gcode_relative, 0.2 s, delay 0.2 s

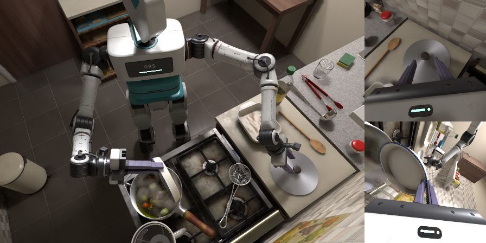R 596 -9 1209, 9 96 -27, -36 28 89, 8. L 606 564 993, 25 59 -77, 92 -40 -1, 60. Base. Camera 846 41 1978, -48 7 -88, 16 99 -1

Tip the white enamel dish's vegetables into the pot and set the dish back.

T1 G91 G1 X-9.4 Y23.0 Z-3.3 A-7.6 B-3.3 C0.1 S0.0
